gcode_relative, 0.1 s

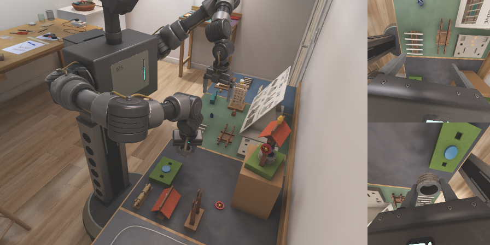R 434 -27 119, -20 27 -94, -79 -62 -1, 54. L 420 240 253, 0 0 -100, 100 0 0, 110. Base. Camera 809 -685 823, -41 69 -60, 83 55 6

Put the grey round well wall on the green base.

T1 G91 G1 X-11.5 Y-15.7 Z-8.7 A0.1 B0.0 C0.5 S44.3
